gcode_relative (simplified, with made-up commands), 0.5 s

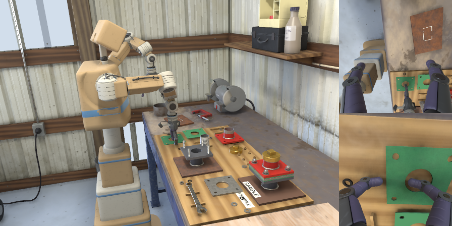R 359 -33 13, 1 0 -100, -1 100 0, 48, tips 0 -33 130, 0 32 130. L 300 299 242, 0 0 -100, 100 0 0, 126, tips 0 75 146, 0 -74 147. Base. Camera 69 -1626 740, 16 94 -32, 98 -19 -7

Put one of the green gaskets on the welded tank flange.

T1 G91 G1 X0.0 Y0.3 Z-0.4 A0.0 B0.0 C0.0 S16.9
T1 M100 (thumb) 0.0 14.3 0.0
T1 M100 (index) 0.0 -14.3 0.2
